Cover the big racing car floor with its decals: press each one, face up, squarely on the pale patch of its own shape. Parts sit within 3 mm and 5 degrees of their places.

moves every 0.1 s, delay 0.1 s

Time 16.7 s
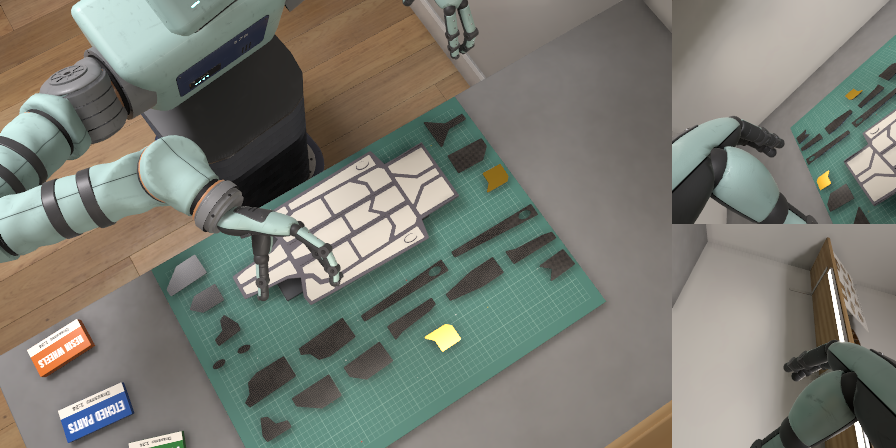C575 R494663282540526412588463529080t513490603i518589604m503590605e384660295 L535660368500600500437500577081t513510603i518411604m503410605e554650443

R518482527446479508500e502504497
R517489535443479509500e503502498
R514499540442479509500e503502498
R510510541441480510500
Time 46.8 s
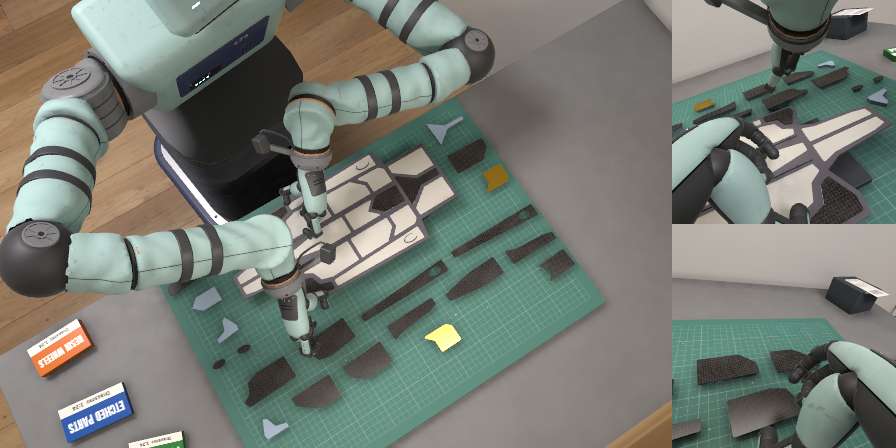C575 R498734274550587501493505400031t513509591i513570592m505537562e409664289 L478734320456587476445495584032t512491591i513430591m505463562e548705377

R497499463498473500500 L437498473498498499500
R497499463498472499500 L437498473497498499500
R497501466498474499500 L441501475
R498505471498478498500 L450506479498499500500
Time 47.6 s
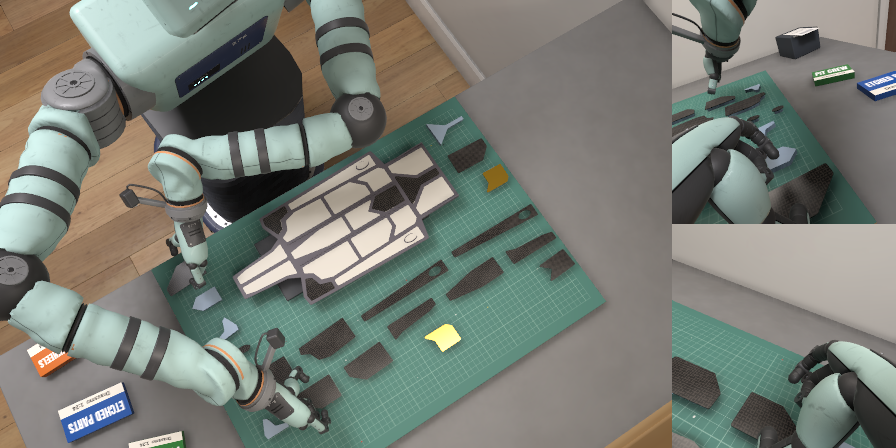C575 R496740249542587526553500415031t513509591i513570592m505537562e401676285 L436740301460587471443500582032t512491591i513430591m505463562e510706357

R500500502
hold
L500498501
hold
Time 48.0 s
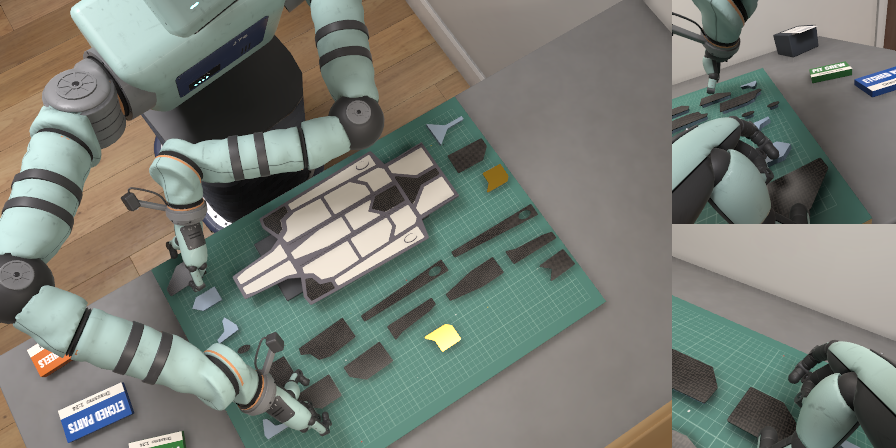C575 R496741249543586526553499415031t513509591i513570592m505537562e401676285 L436742301459587471443500582032t512491591i513430591m505463562e511707357

hold
R501499504 L501498502
L502498502
hold
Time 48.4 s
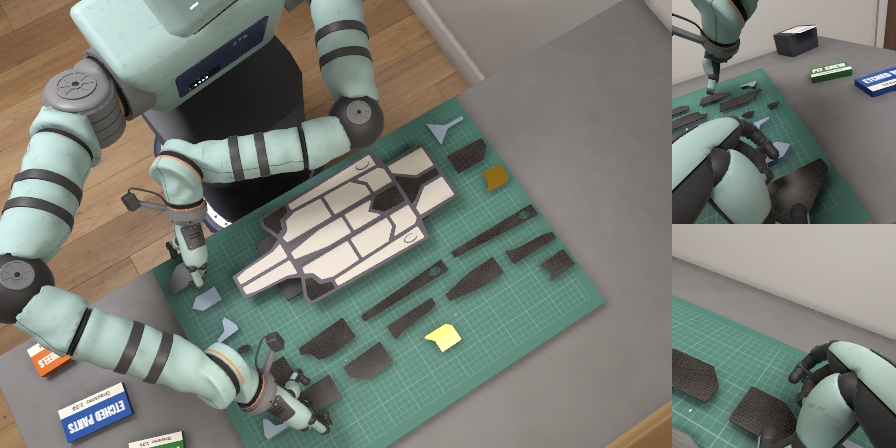C575 R496741249543586526553499415031t513509591i513570592m505537562e401676285 L436741301459587471443500582032t512491591i513430591m505463562e511707357

hold
L500500502
L500507502
L500514502
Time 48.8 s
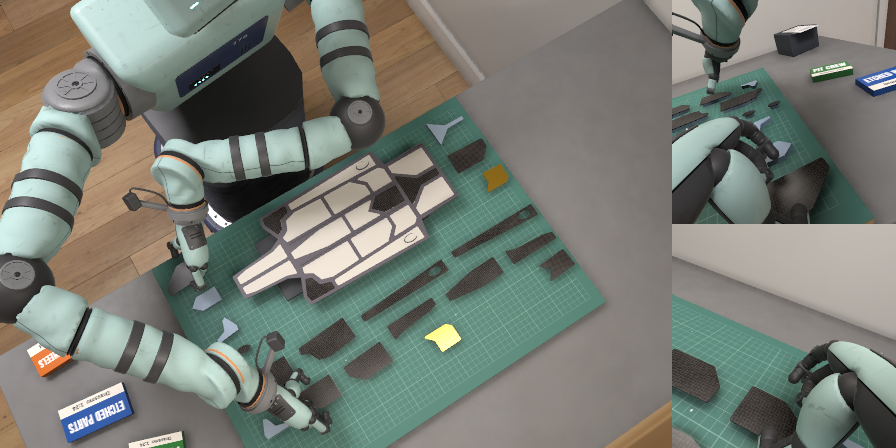C575 R496741249543586526553499415031t513509591i513570592m505537562e401676285 L436743301459587471443500582032t512491591i513430591m505463562e511708357

L500512501
L500506501500499500500
hold
R500498503
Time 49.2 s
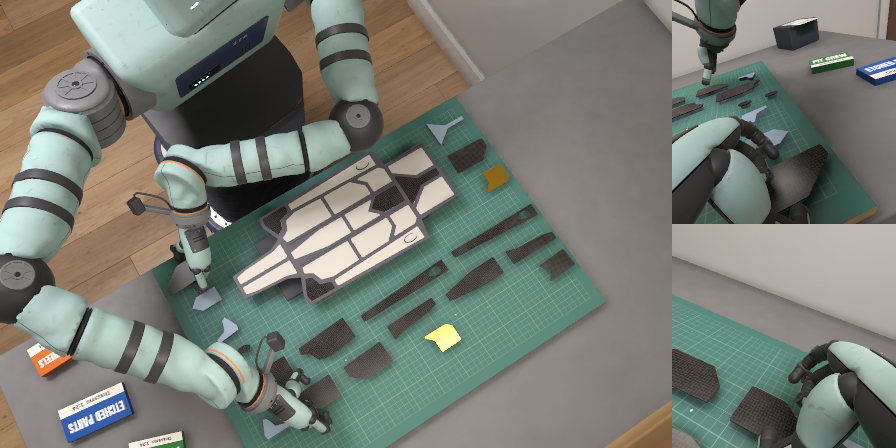C575 R496741249543586526553499415031t513509591i513570592m505537562e401676285 L436747301459587471442500582032t512491591i513430591m505463562e511710357

hold
hold
Lt501497500i501503501
R500498502 Lt501492500i501509501
Lt500497500i500502500
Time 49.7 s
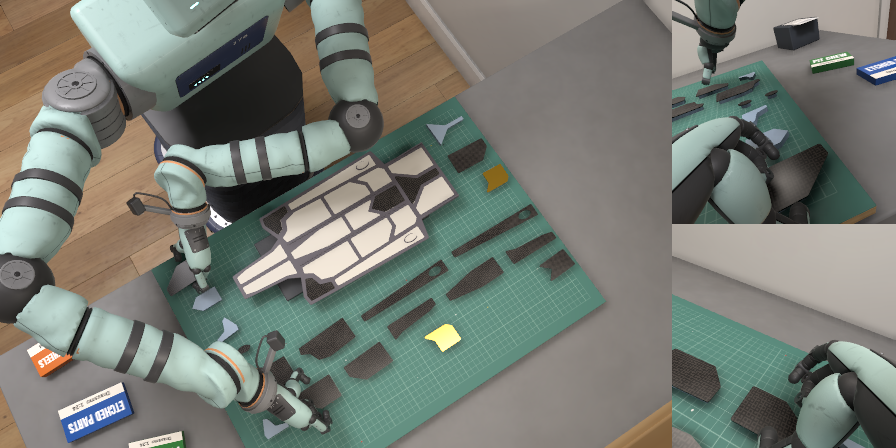C575 R496741250543586526553499415031t513509591i513570592m505537562e401676285 L436747301459587471442500582027t513488591i513433592m505463562e511710357

Lt500496499i500504499m500500498
Lt501497500i501504500m500500501
Lt501497500m500500501
Lt500501500i500501500m500500501
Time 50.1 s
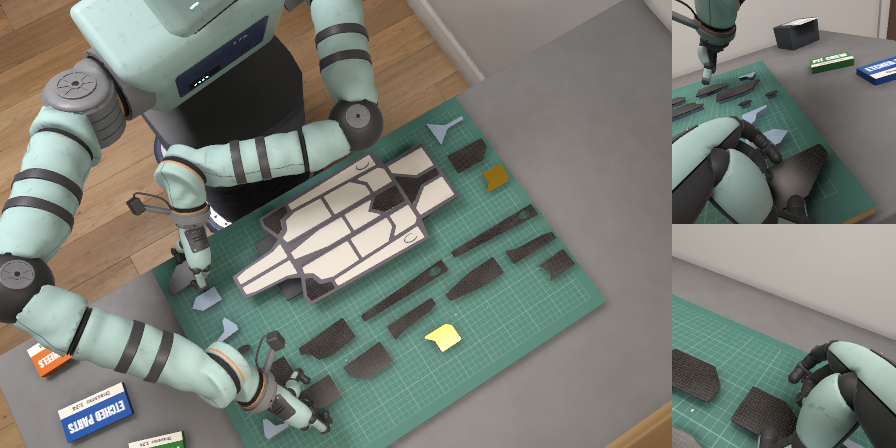C575 R496741250543586526553499415031t513509591i513570592m505537562e401676285 L436747301459587471442500582022t513485591i514437592m505463563e511710357

Lt500499499i500502499m500500498
Lm500500497
L500496502t500496499i500504499
L500492502t500497499m500500497
L500485501t500498500i500503500
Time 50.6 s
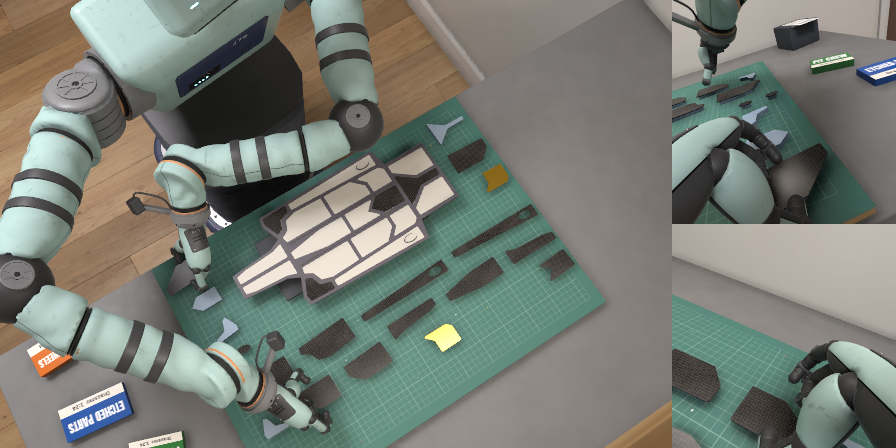C575 R496741250543586526553499415031t513509591i513570592m505537562e401676285 L436746301459587471442500582022t513485590i513437591m505463559e511710357

L502479502m500500497
L511475505499501500500
L523475508m500500499
L540482514499501499500
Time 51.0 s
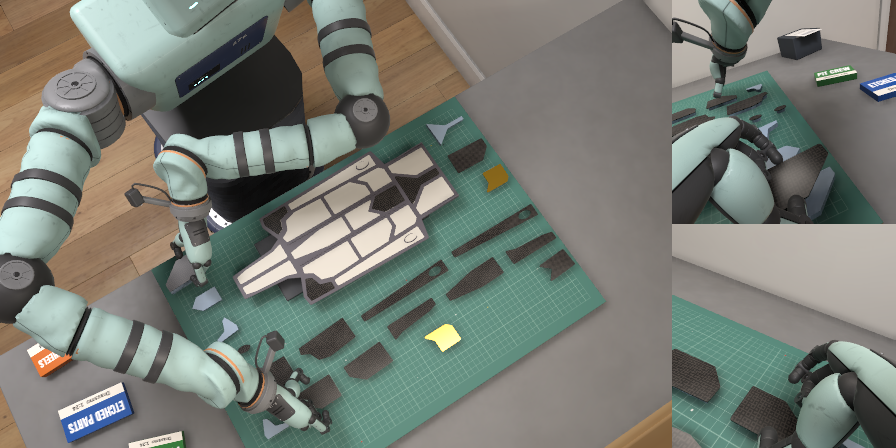C575 R496741250543586526553499415031t513509591i513570592m505537562e401676285 L441736302459586471443501582022t513485591i513437592m505463557e516705358

L554490519498501498500
L561495521
L562498521499501499500t500497499i501504498
L561499521499501498500t500496499i501505498m500500499
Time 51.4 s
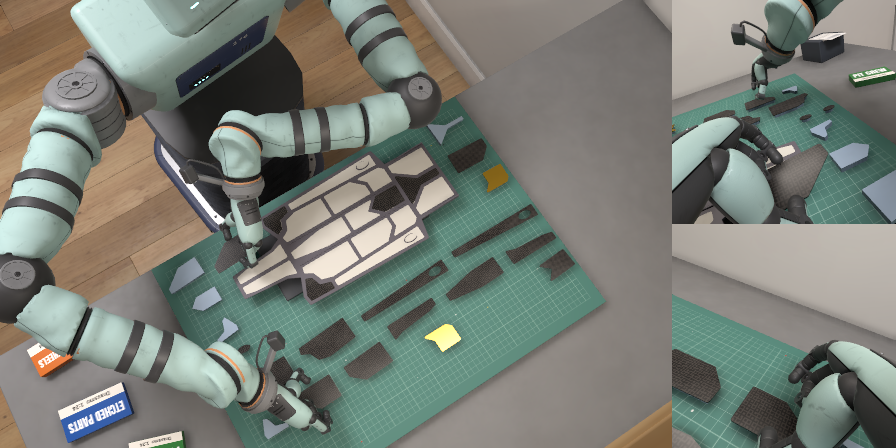C575 R496741250543586526553499415031t513509591i513570592m505537562e401676285 L463734309460586469444504583022t513485591i513437592m505463557e534705366

L561499521499501498500t500495499
L561499521498501499500m500499498e547503553
Re505500500 L562500522498500499500
L562499521499500498500
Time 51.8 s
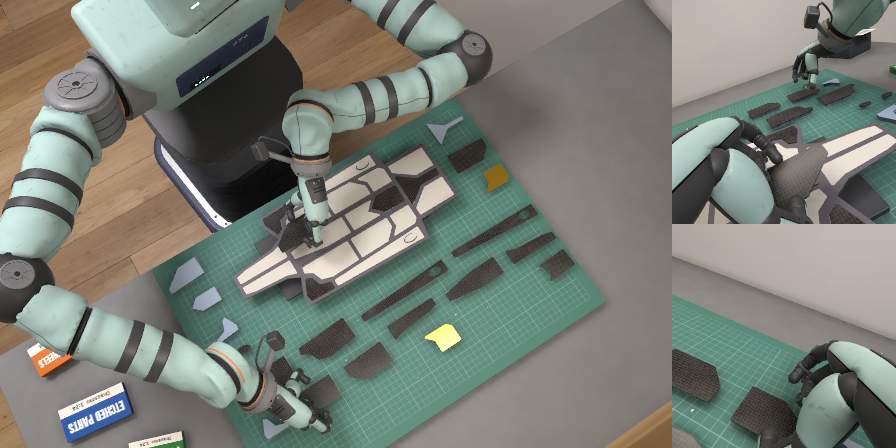C575 R496741250543586526553499415031t513509591i513570592m505537562e401675285 L493734319461586467445508583023t513485591i514437592m505463555e561708392

L561499520499501498500
L561499520498501498500
L561499521498501499500
L560499522499501499500
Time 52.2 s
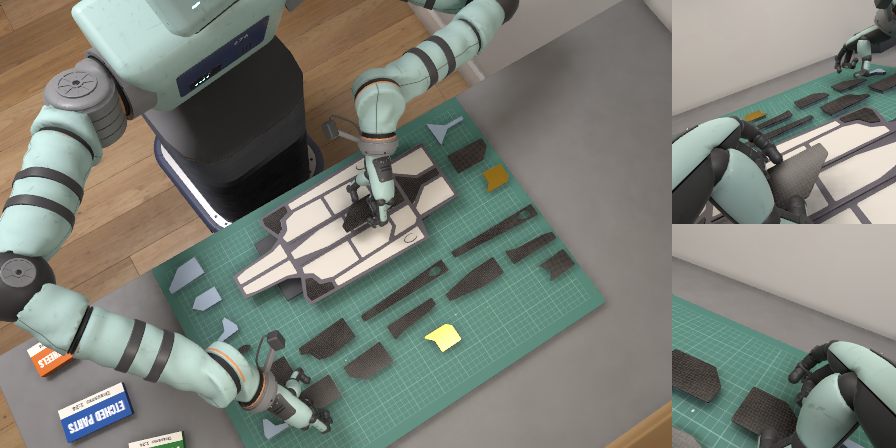C575 R496741250543586526553499415031t513509591i513570592m505537562e401675285 L520734328463586465447511584023t513485591i514437592m505462555e571706422

L559499521499501498500
L552501517498501499500
L542503514498500499500
L526505509
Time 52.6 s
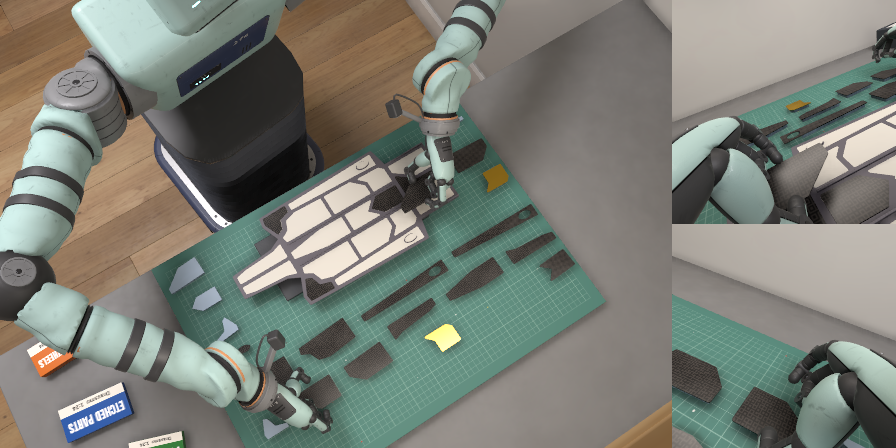C575 R496741250543586526553499415031t513509591i513570592m505537562e401675285 L544735336464586463448514584023t513485591i514437592m505462555e571700442

L512506505
L504504502t500496499
Lt500497499i500504499m500500501
Lm500501501
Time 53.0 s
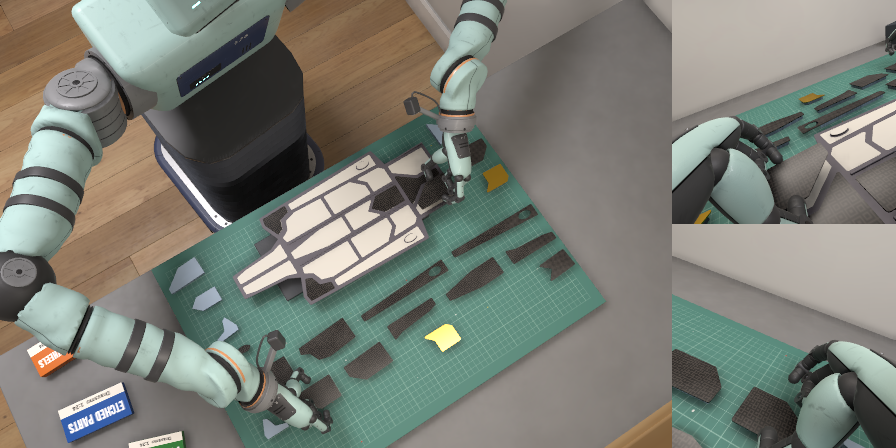C575 R496741250543586526553499415031t513509591i513570592m505537562e401675285 L547737337464586463448514584023t513485591i514437592m505462555e570700445

Lm500501502
hold
hold
L498498500
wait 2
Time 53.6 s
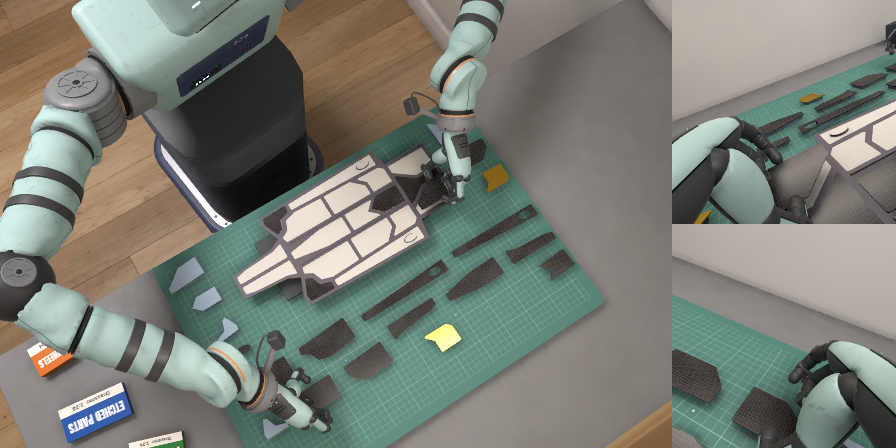C575 R496741250543587526553499415031t513509591i513570592m505537562e401675285 L547737336464586463448514584022t513485591i513437592m505463557e570700444

hold
R499507501500499501500 L499502501500501499500
R500515501 L499505501501501498500
R500512501 L499505500
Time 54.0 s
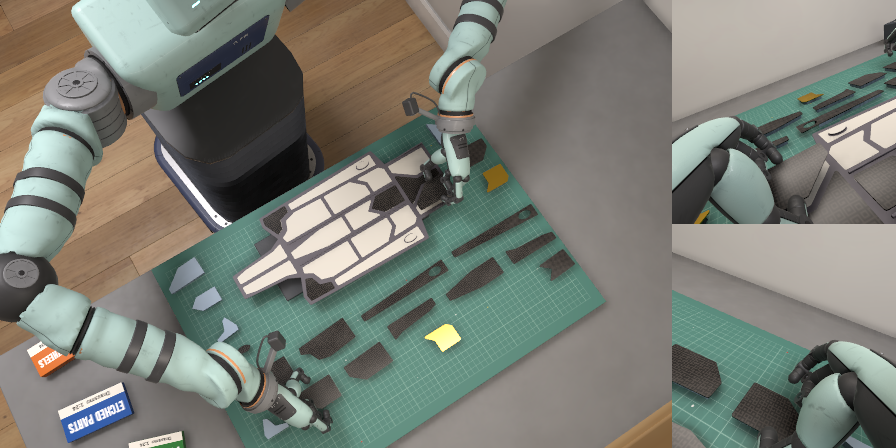C575 R496745250542587527554500416031t513509591i513570592m505537562e402677284 L547738337465587464449514585022t513485591i513437592m505463557e570701444

R499506501 L499503500
R499501501 L499501501
hold
hold
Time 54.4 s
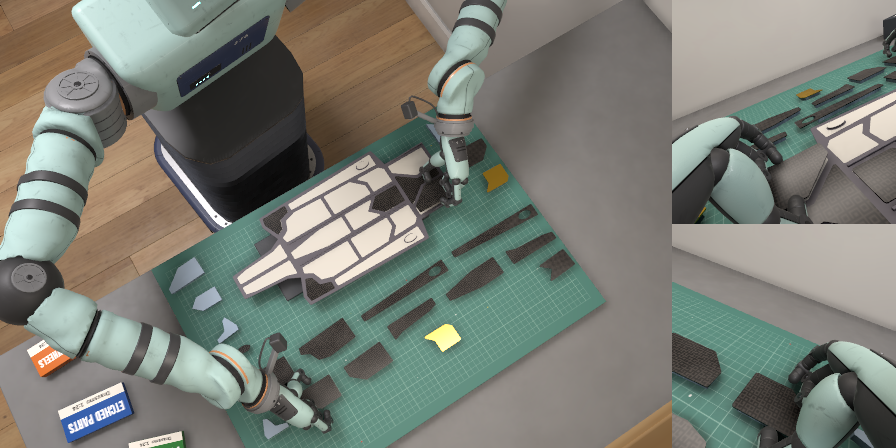C575 R496747249542587527554500416031t513509591i513570592m505537562e403678284 L547740336465587464449514585022t513485591i513437592m505463557e571701444

hold
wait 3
R498498501
hold
hold
